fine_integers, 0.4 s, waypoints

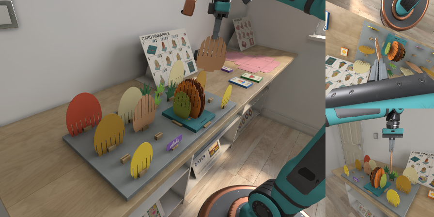R 510 15 350, 0 0 -100, -79 61 0, 1. Camera -91 628 520, 71 -46 -53, -51 -86 6
50963,1528,35014,13869,-28185,17,118

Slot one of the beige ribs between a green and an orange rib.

49554,6844,37932,8661,-30214,-48,18
